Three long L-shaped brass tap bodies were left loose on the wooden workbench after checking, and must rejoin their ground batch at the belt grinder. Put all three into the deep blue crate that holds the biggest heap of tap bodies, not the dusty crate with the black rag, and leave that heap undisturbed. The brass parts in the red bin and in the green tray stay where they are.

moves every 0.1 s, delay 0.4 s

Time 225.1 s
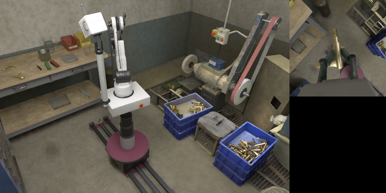C536 R429780836501594534600500496025e447654714

B496499494
B496499494
B491498488
B484496479
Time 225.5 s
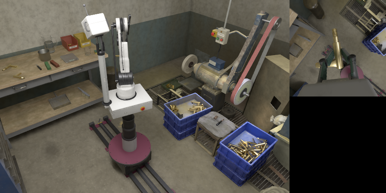C536 R444780832503594534599500490025e455654709

B478494470
B472492462
B465490454
B459487447
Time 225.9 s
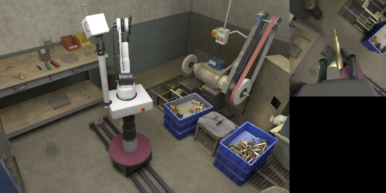C536 R451780830505594534599500486025e458654706

B455483441
B450479435
B446475429
B443471425
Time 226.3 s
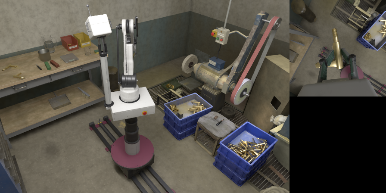C536 R481780819509594533597500474025e472654695

B441466421
B440460419
B440454417
B442450415
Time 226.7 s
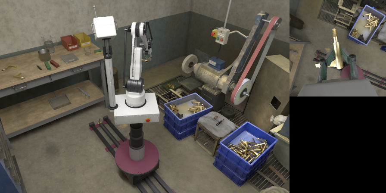C536 R528780795515594531590500456025e495654675

B445447415
B448445415
B453443417
B458441419
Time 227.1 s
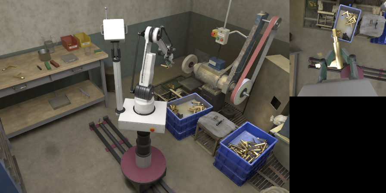C536 R584780756521594526577500436025e524654647

B463442422
B469444426
B475447431
B479451437
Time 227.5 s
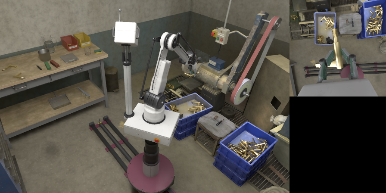C536 R635780708527594521560500420025e551654617

B483456443
B488461449
B491467456
B493473464
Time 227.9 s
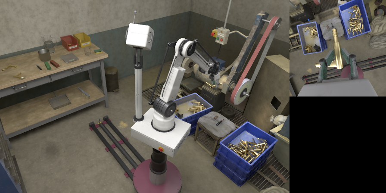C536 R673780663530594515542500409025e573654590

B496479472
B498485481
B498491489
hold
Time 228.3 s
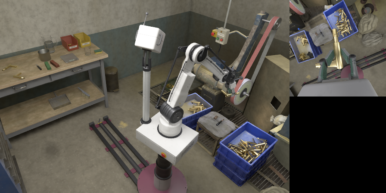C536 R692780635532594511531500405025e583654576

hold
hold
hold
hold
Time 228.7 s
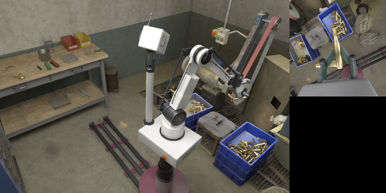C536 R699780623533594509527500404025e588654568

hold
hold
hold
R500501500
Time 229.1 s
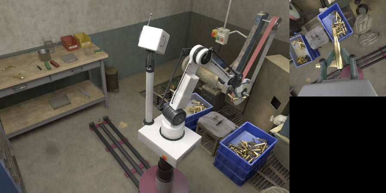C536 R699780623533594509527500404025e588654568

R500504500e500505500
R500509500e499509500
R500514500e499515499
R500518500e499520499
R500523500e499524499
R500528500e500527500
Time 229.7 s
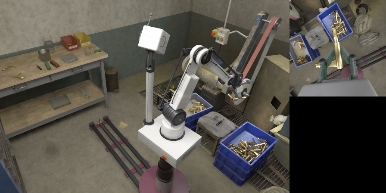C536 R699781623533594509527500404025e589655568

R499532500e502528501
R499532500e502529501
R499531500e501529501
R500528500e500529500
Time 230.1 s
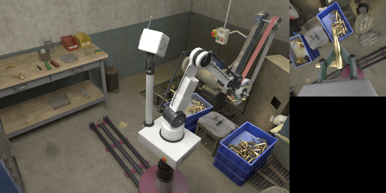C536 R700787623533594509527500404025e589662568

R500529500e500529500
R500527500e499528500
R500528500e500528500
R500526500e499528499
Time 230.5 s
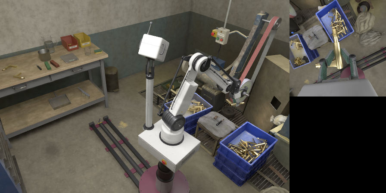C536 R699798623533594509527500404025e589672569

R500528500e499529499
R500529500e499529500
R499528499e500528500
R500527500e499528499
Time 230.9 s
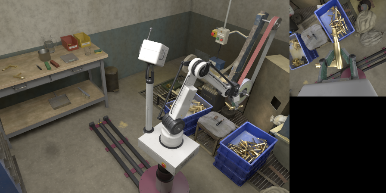C536 R699806623533594509527500404025e589678569

R500528500e499528500
R500528500e500528500
R500528500e500528500
R499526500e499528499
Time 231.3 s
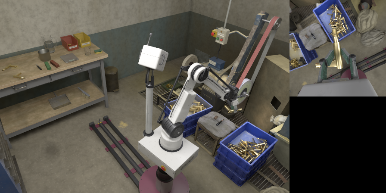C536 R699816623533594509527500404025e589690569

R500528500e499529499
R500527500e499529499
R500529500e499529500
R500527500e499528499
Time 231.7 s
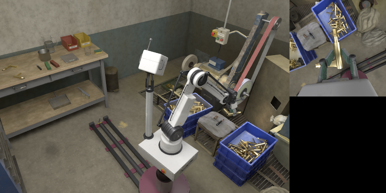C536 R699825623533594509527500404025e590699569

R499528500e500528500
R500528500e499528500
R499528500e500528500
R500528500e499528500
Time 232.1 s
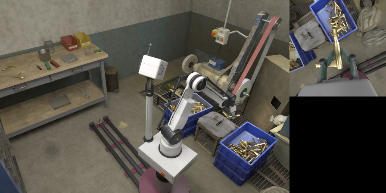C536 R699834623533594509527500404025e589708569

R500527500e499528499
R500527500e499528499
R500527500e499528499
R500527499e499528499
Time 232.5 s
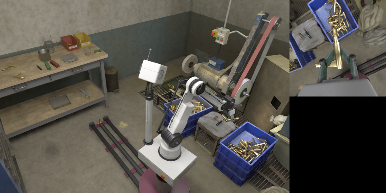C536 R699843623533594509527500404025e589717569

R500527499e499528499
R500527500e499528499
R500526500e499528499
R500524500e497527499
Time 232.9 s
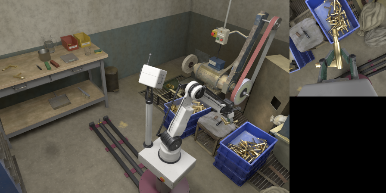C536 R699852623533594509527500404025e589726569

R499520500e496525498
R499515500e496519498
R500510500e498513499
R500505500
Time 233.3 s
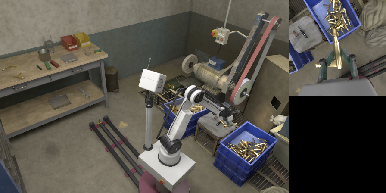C536 R700859623533594509527500404025e589732569

hold
hold
R504510498501502499500
R509520495501504498500
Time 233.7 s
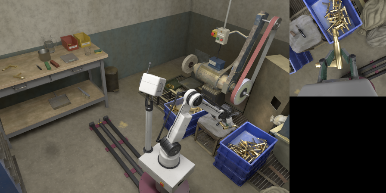C536 R699865623533594509527500404025e588740568

R515534491502507497500
R518544488502509496500
R522552486502512495500
R524558485503513495500
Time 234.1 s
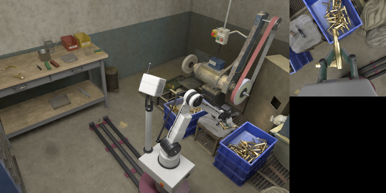C536 R700867623533594509526500403025e590740569

R525560484503513495500
R525561484503513495500
R523556485502512495500
R520550487502511495500
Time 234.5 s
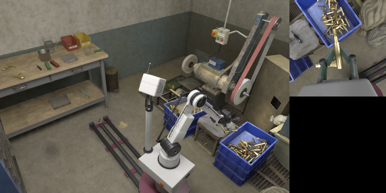C536 R706881619539592507516501401025e601746573

R516540489502509496500
R512530491501507497500
R508519494501504499500
hold
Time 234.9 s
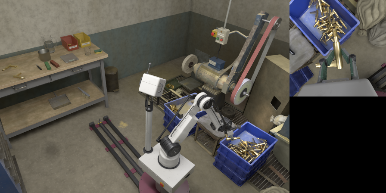C536 R714900614545589504502504400025e617757579

hold
hold
hold
R507502508499498500500
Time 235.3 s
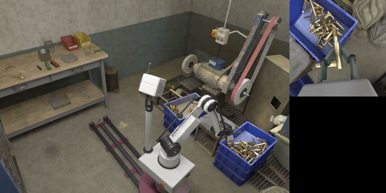C536 R718909612548588502495505400025e623763581

R516504516498497500500
R527508527497495500500
R535511534497493500500
R541513541497491501500
R545515546496490501500
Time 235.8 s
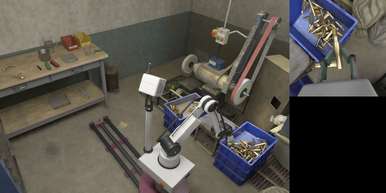C536 R719910612548588502496505400025e624764582

R547516548496490501500
R548516549496489500500
R549517549496489500500
R549518548496489500500
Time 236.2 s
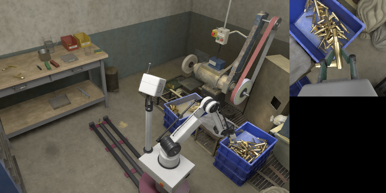C536 R730914623547588503503501400025e630773587

R546524545496490500500
R541531540496491500500
R531540531497493500500
R521548522
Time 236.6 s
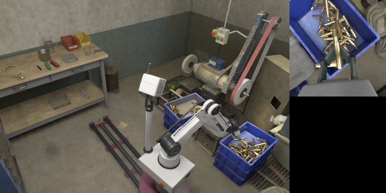C536 R745919638545589503514496401025e638786594

R512553512
R506555506500499500500
R502552502500499500500
R500547501
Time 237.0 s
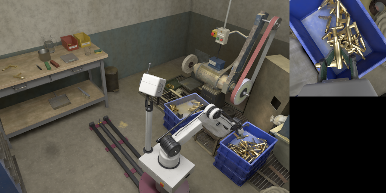C536 R758929650544590503524492403025e644804600

R499539500
R499531500
R500524500
R500520500500500500517
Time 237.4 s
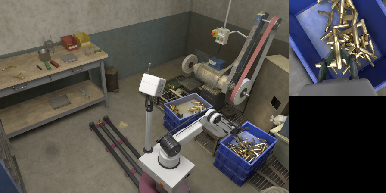C536 R760946652544590504525492404025e648819602

R500514500
hold
hold
hold
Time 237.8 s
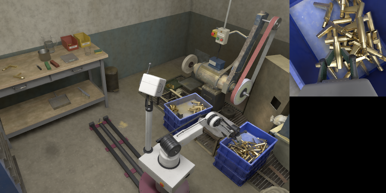C536 R760957653544590504525491404025e649826603

hold
R500489499
R500478499
R500464499
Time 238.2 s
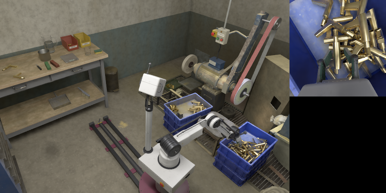C536 R760959652544590504525491404042e650828603

R500455499
R500445500
R499436499
R496431499
R492429498500500501500
